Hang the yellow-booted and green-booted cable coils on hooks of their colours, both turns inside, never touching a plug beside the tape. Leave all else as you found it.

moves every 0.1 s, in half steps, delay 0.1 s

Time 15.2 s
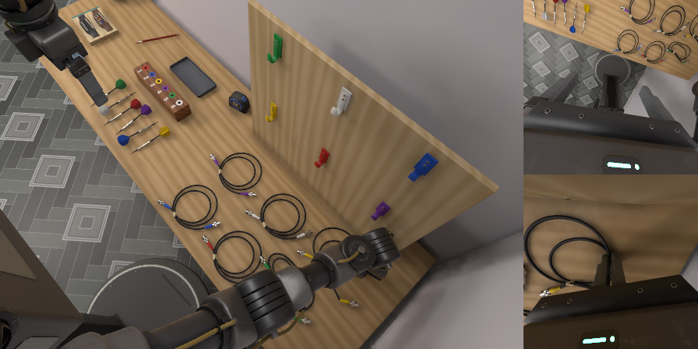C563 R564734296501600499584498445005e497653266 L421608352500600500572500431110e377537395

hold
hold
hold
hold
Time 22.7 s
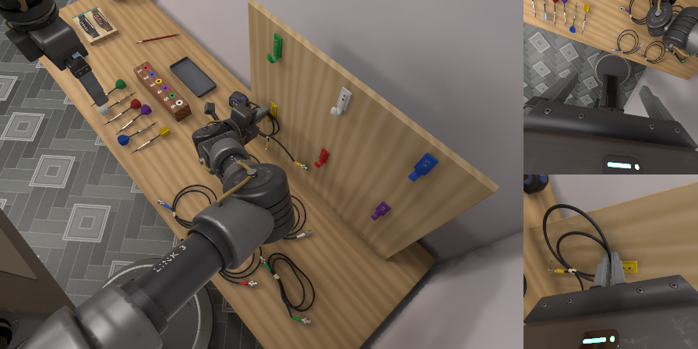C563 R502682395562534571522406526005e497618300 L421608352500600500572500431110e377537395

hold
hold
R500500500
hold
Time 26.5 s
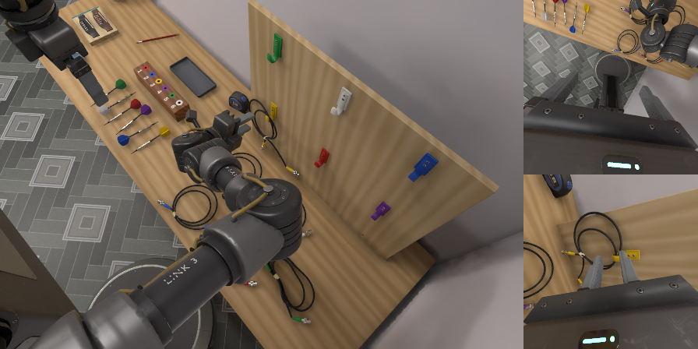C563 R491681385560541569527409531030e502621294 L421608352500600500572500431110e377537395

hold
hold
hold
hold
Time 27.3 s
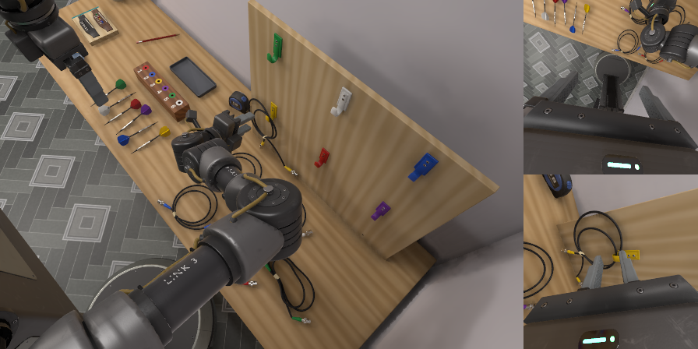C563 R491681385560541569527409531030e502621294 L421608352500600500572500431110e377537395

hold
hold
hold
hold
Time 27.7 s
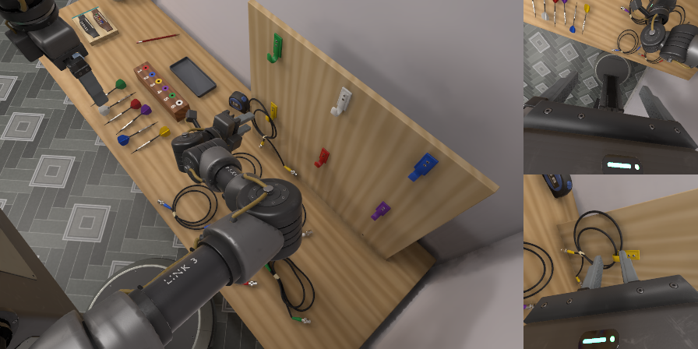C563 R491681385560541569527409531030e502621294 L421608352500600500572500431110e377537395

hold
hold
hold
R503502489499502501500
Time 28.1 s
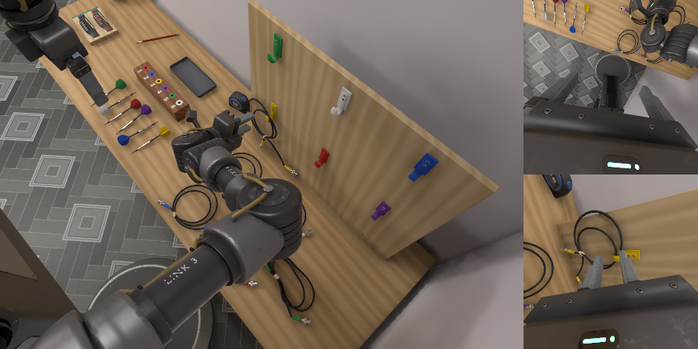C563 R491681385560541569527409531030e502621294 L421608352500600500572500431110e377537395

R507504476497506503500
R515508453493512507500
R520510433492518511503
R527516412489524514500
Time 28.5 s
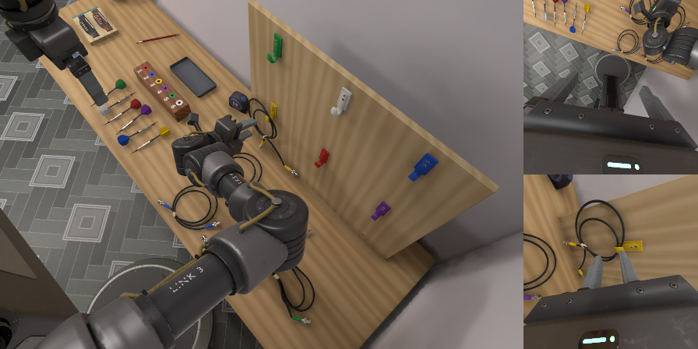C563 R493682379562545564532411532030e503624291 L421608352500600500572500431110e377537395

R531516402488528516500
R534516396486530517500
R532516395486528517500
R532520395485526519500
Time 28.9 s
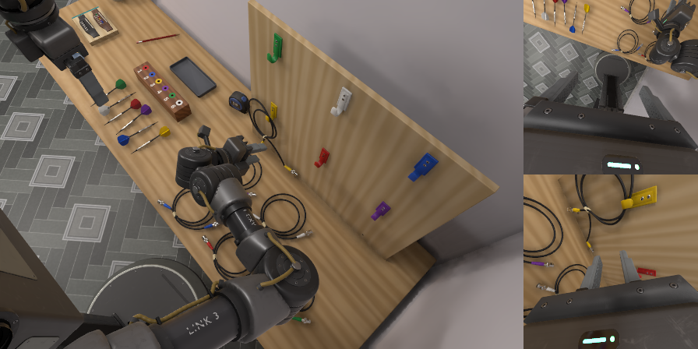C563 R499685360566558548548418532033e506640272 L421608352500600500572500431110e377537395

R531526399485520521500
R529534403483514523500
R528538408482506524500
R525542413482498527500
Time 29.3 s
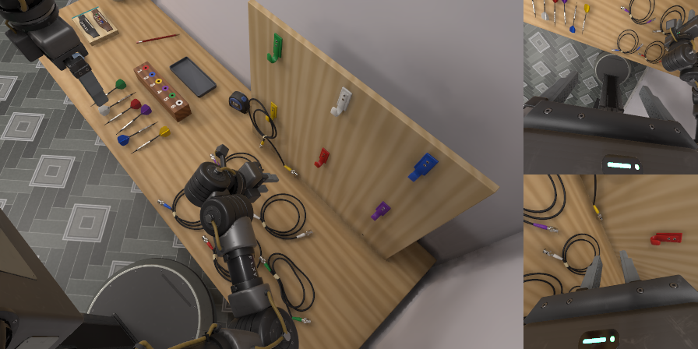C563 R506690340561572533563431534033e498658251 L421608352500600500572500431110e377537395

R525546416482492530500
R525550416481490531500
R527552415479492530500
R527552415479492530500
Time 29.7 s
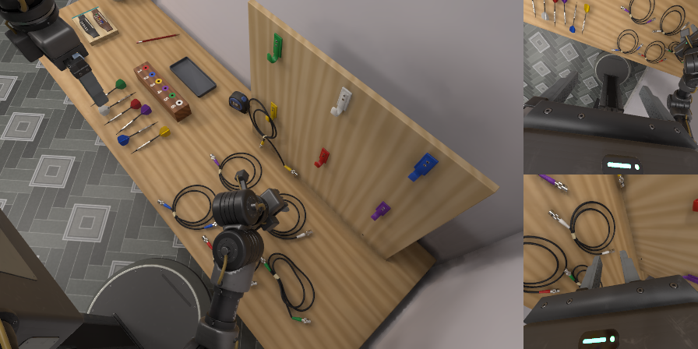C563 R512700323543587525574451546033e472676239 L421608352500600500572500431110e377537395

R527550418481492529500
R525552416481490531500
R524550418479490530500
R521546426481492529500
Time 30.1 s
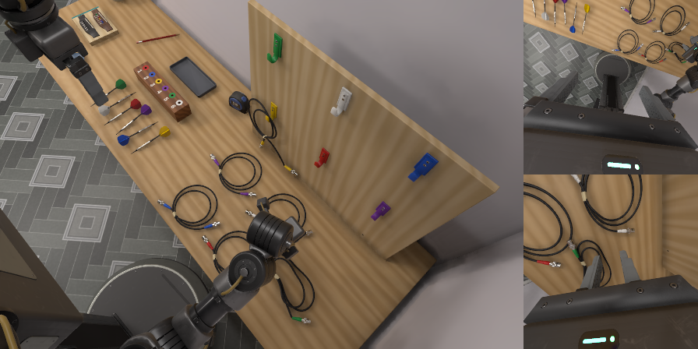C563 R517710305522596514579474556033e451681247 L421608352500600500572500431110e377537395

R519538437485494524500
R513526457489494517500
R508516472492496511500
R504506487
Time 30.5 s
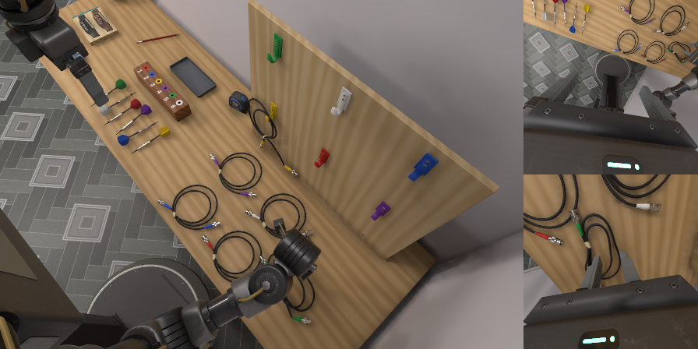C563 R521717293506600505579492561033e452680253 L421608352500600500572500431110e377537395

R501502496
hold
hold
R501508501
R503518503499500501500
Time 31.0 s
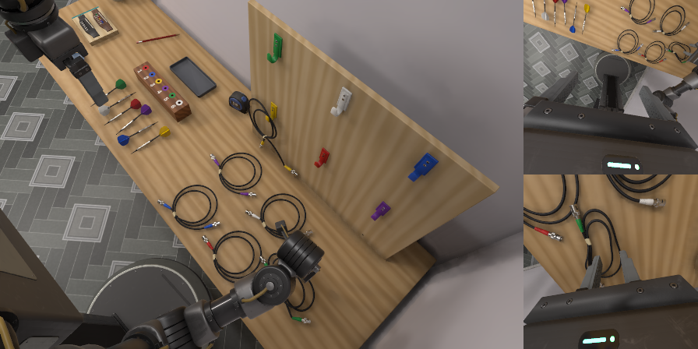C563 R521718293506600504579493561033e453680252 L421608352500600500572500431110e377537395

R506534503497500503500
R509544506497500506500
R509550506497500506500
R507548504496500504500
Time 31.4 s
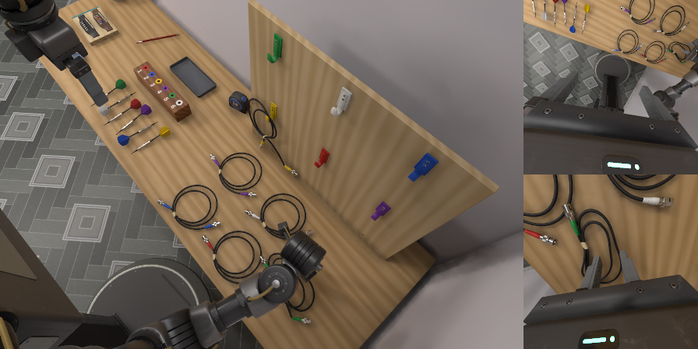C563 R522725294503600502579496561033e455680251 L421608352500600500572500431110e377537395

R504540501
R501530501
R500518500
R500510500
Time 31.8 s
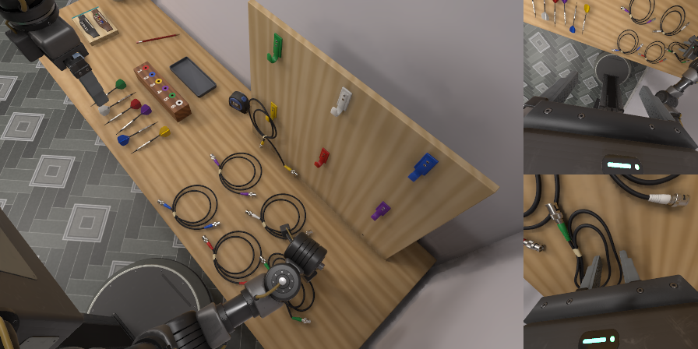C563 R523733294501600501579498562033e459679250 L421608352500600500572500431110e377537395

R500504500
hold
hold
R500500500500500500495
hold
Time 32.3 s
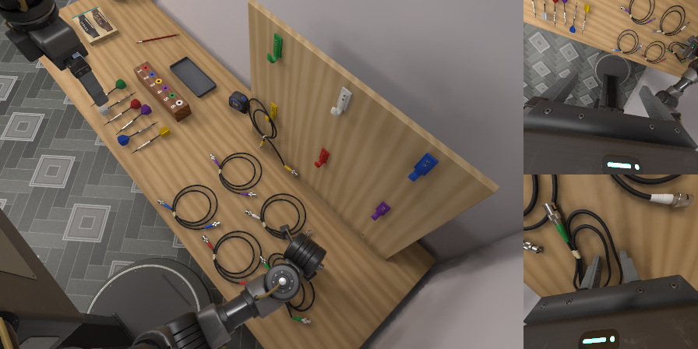C563 R523733294502600501579498561033e459679250 L421608352500600500572500431110e377537395

R500500500500500500495
hold
R500500500500500500495
hold
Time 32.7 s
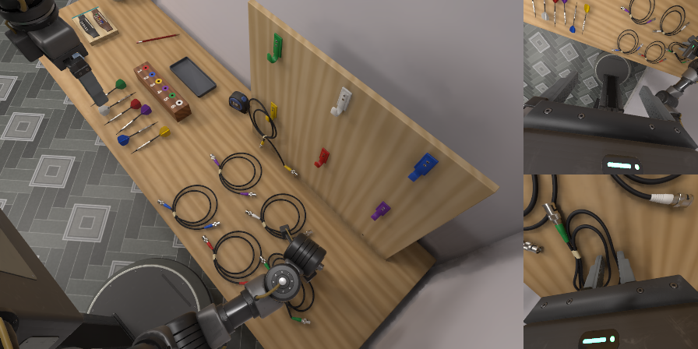C563 R523733294502600501579498562019e459679250 L421608352500600500572500431110e377537395

R500500500500500500495
hold
R500500500500500500496
hold
